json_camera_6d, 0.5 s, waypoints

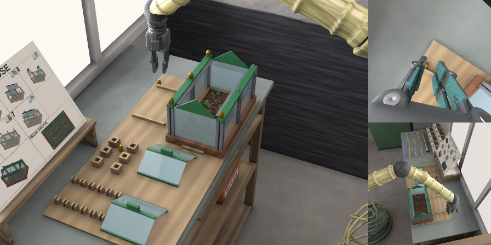R -90 -214 1944, 3 76 64, 98 10 -16, 24. Camera 1188, -1 -76 -65
{"arm": {"position": [-0.090, -0.214, 1.944], "rotation": [0.186, -0.638, 0.747, 0.982, 0.099, -0.160], "gripper": 0.024}}

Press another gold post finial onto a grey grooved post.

{"arm": {"position": [-0.095, -0.196, 1.961], "rotation": [0.181, -0.638, 0.749, 0.984, 0.109, -0.144], "gripper": 0.024}}
